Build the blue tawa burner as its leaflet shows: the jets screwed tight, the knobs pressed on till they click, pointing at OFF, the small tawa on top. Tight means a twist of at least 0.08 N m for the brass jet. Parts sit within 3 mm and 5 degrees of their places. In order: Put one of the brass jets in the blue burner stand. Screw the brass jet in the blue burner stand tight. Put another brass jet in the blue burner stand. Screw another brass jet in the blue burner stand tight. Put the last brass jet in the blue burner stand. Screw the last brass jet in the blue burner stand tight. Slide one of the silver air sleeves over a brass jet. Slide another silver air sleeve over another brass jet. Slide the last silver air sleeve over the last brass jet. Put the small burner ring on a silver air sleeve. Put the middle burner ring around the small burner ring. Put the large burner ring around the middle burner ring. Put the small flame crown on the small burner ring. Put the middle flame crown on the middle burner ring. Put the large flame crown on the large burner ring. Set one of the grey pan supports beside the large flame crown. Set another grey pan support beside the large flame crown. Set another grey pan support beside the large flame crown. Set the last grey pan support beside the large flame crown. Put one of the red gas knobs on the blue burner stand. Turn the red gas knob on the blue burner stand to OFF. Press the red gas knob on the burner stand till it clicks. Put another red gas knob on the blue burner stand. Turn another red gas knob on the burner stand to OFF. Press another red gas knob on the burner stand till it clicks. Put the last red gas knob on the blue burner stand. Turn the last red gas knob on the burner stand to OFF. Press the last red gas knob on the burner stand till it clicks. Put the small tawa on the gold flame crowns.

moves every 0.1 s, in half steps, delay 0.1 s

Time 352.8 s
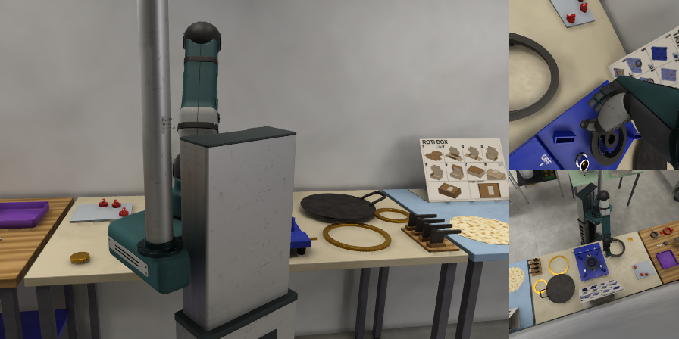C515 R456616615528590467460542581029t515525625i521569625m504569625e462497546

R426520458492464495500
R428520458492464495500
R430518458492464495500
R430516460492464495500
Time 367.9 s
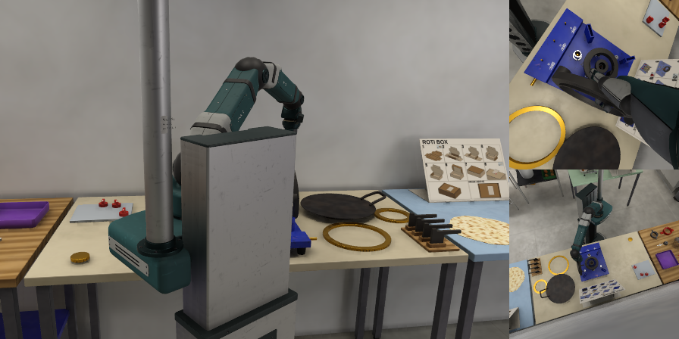C515 R538601637560580494420560507000t564596580i523564596m505554587e494517563

R451504491
R451506491
R453508491
R455512489
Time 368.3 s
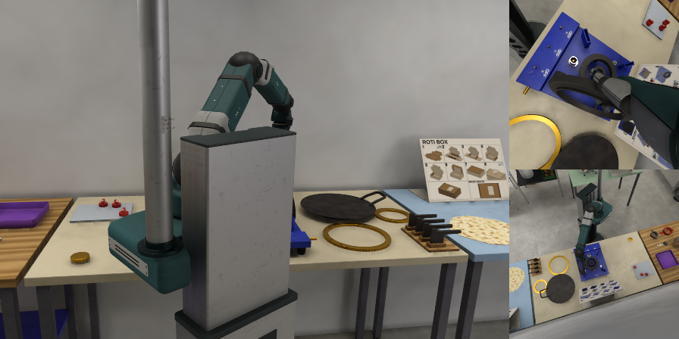C515 R528603635560580495420560507000t564596580i522562595m505553586e489513562

R455516489
R457518491500498502500i500499499m500500499
R457518491500496502500
R457518489500496502500
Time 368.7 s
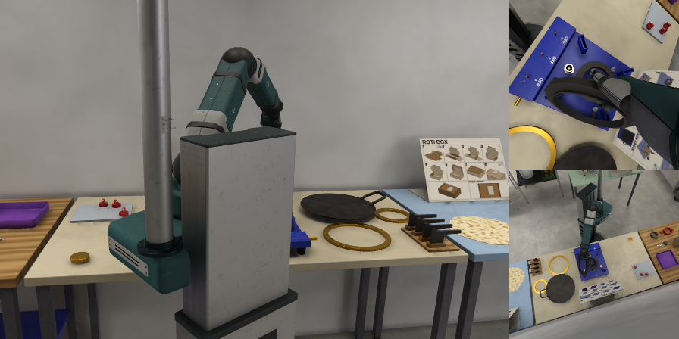C515 R519607634560580495420560507000t565596580i522561594m505552586e485511561

R457520489t499501500
R459522490500498502500
R459522490500496502500t498501500
R459522490t499500500
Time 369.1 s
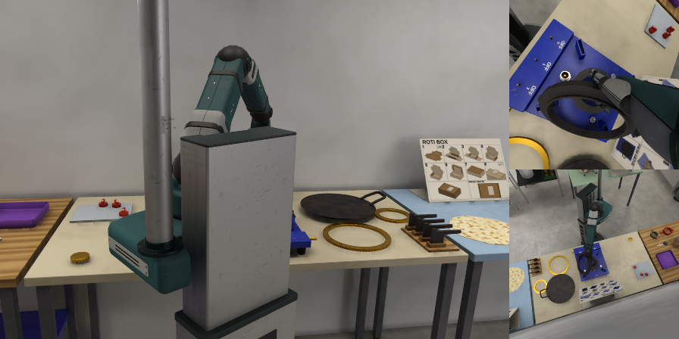C515 R512612632560580496420560505000t564596580i522561594m505552587e483510561

R461524492502498502500
R461526492
R461528492i500500499
R462528494i500500499
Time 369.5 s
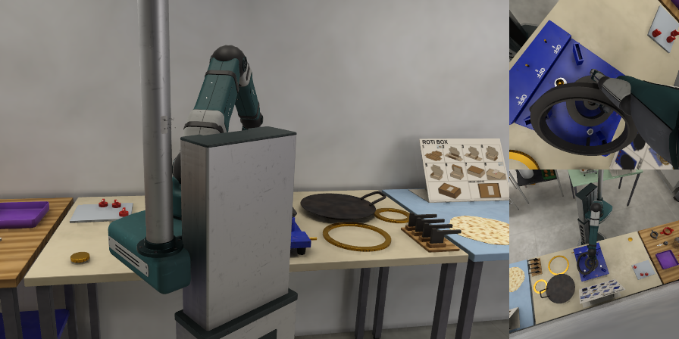C515 R503619630560580497420560504000t563596580i522560595m505553587e479511562

R464530494i500500499
R467532492i500500499
R467534492i500500499
R471532493i500500499
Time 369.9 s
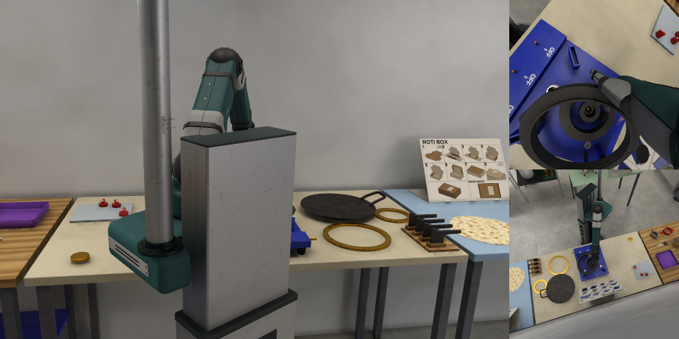C515 R496627629560580497420560504000t563596580i522558594m505553586e476513565

R478526496
R484518496i500500499
R490508497
Ri500500499
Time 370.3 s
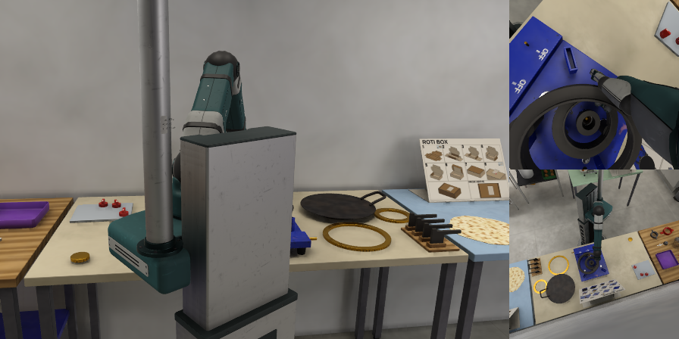C515 R492632629560580497420560504000t563596580i522557594m505553585e475514566

hold
Ri500500499
R498496498
R497496494
R493496489500498502500
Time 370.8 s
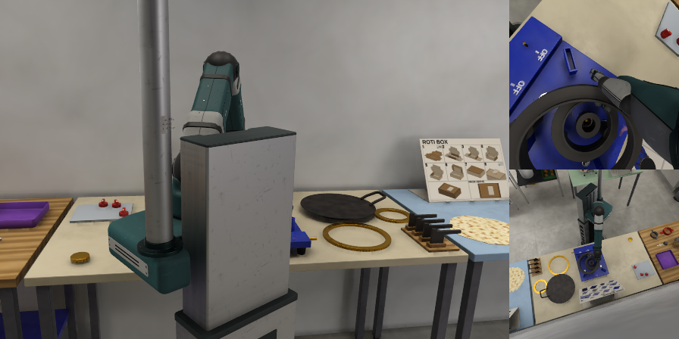C515 R492632628560580497420560504000t563596580i522557594m505553585e475514566

R491496487
R491496487
R495498491i500500498
hold
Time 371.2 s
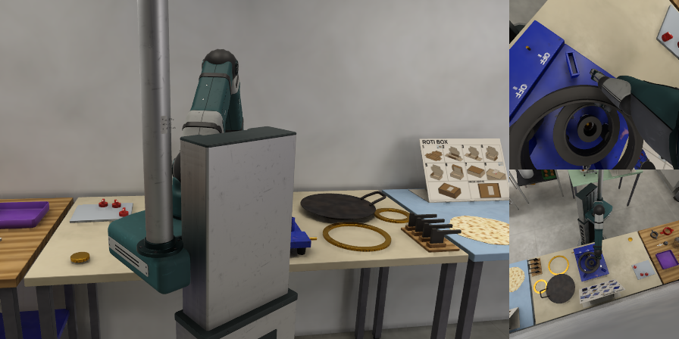C515 R491632626560580498420560503000t563596580i522557594m505553585e474513565

hold
R498496498
R498496496
R497496492
R493496487
R492496483
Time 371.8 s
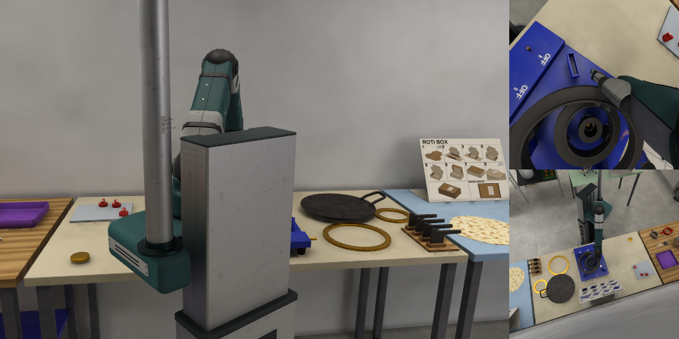C515 R490632625560580498420560502000t563596580i522556594m505554585e474512565

R492496485502500502500
R493496489
R496496496500500502500i500500498
hold
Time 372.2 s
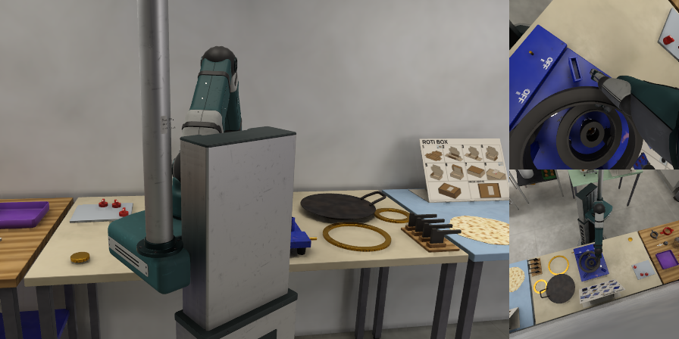C515 R489633623560580499420560503000t563596580i522556594m505554586e473511564

hold
R498496496
hold
hold
R498496498
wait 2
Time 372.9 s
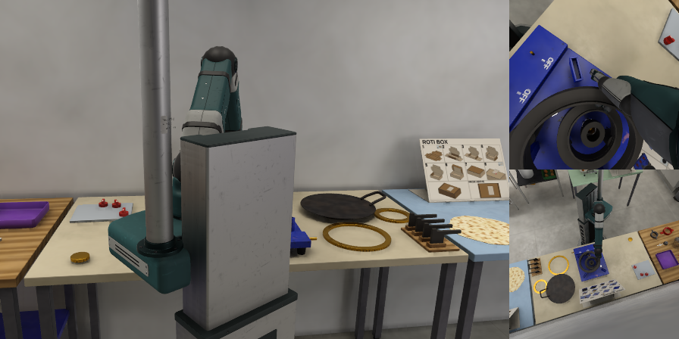C515 R490633623560580498420560502000t563596580i522556594m505554586e474511564

R494496501
R491496507500500502500
R489494511500498502500
R487494511
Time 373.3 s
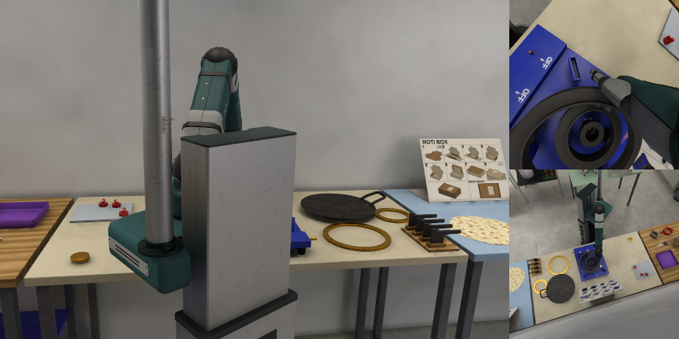C515 R489633624560580498420560502000t563596580i522556594m505554586e473512565

R489494511502498502500
R489494511
R489496511500498502500
R489498511500498502500
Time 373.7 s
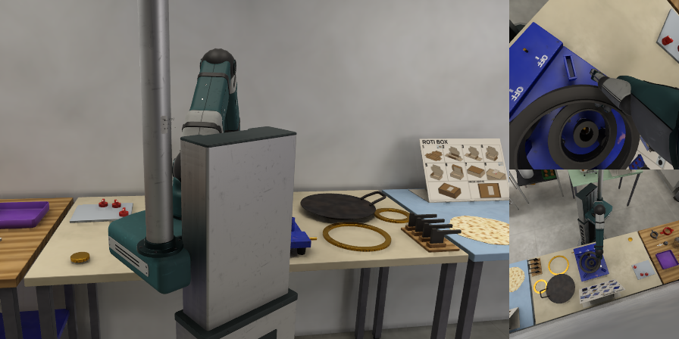C515 R487632627560580499420560501000t563596580i522556594m505553586e472513565

R489500509
R489504507502498502500
R489506505
R492508503i500499498
